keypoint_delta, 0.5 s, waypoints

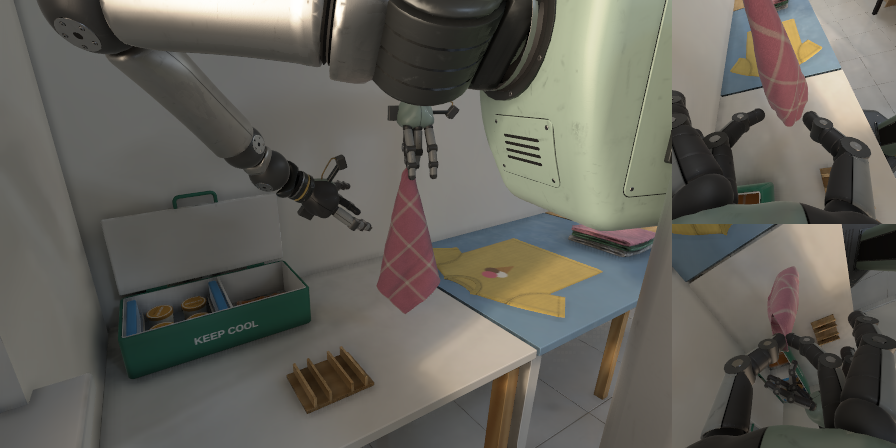R 165 170 850, -2 100 0, 12 0 -99, 0, tips 0 -6 146, 23 78 145, 0 9 148, -23 78 145. L 42 269 787, 74 55 39, 29 25 -92, 44, tips 0 32 145, 23 -102 129, 0 -30 146, -23 -101 131. Base. Camera 573, -1 34 94, 100 3 0

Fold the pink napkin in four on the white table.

R499500500t500519490i500501500m500472484r500500500 L500500500502501496499498504t500501500i500501501m500500500r500499499 B500500500
